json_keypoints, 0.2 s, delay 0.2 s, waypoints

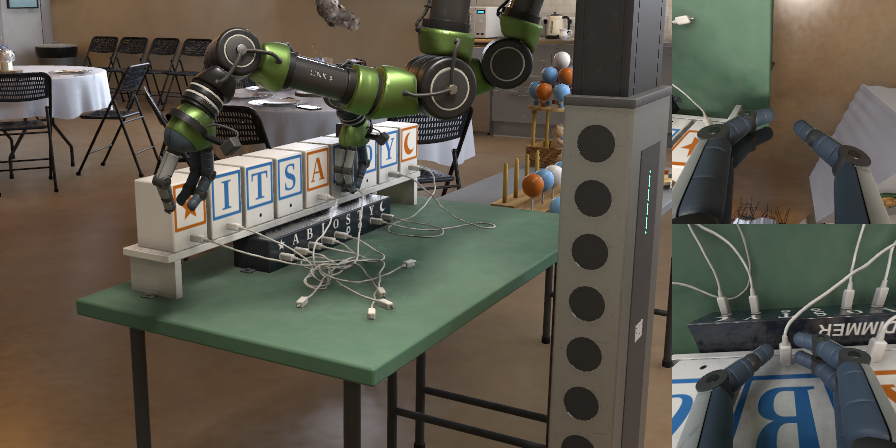R 492 -107 916, 6 0 -100, -3 100 0, 22, tips 0 -20 145, 12 19 146, -12 18 146. L 380 590 1022, 26 0 -97, 0 100 -1, 21, tips 0 19 146, 12 -19 146, -12 -19 146. Base. Camera -579 1659 1328, 52 -82 -24, -85 -53 -1
{"right": {"points": [484.7, -107.3, 1035.8, 492.4, -128.2, 916.1, 491.1, -86.7, 915.9], "thumb": [0.0, -20.1, 145.2], "index": [11.5, 18.8, 146.3], "middle": [-11.5, 18.4, 146.4]}, "left": {"points": [348.7, 590.5, 1138.1, 380.0, 610.5, 1022.1, 380.1, 569.3, 1022.4], "thumb": [0.0, 19.5, 145.5], "index": [11.5, -18.7, 146.4], "middle": [-11.5, -19.0, 146.3]}, "base": [0.0, 0.0, 0.000]}

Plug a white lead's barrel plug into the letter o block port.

{"right": {"points": [424.0, -93.6, 1056.3, 447.9, -103.4, 937.3, 454.2, -62.9, 942.4], "thumb": [0.0, -20.7, 145.3], "index": [11.5, 18.3, 146.5], "middle": [-11.5, 18.7, 146.3]}, "left": {"points": [348.7, 590.6, 1138.1, 380.1, 610.6, 1022.2, 380.2, 569.4, 1022.4], "thumb": [0.0, 20.1, 145.6], "index": [11.5, -19.4, 146.8], "middle": [-11.5, -19.1, 146.8]}, "base": [0.3, 0.1, 0.000]}
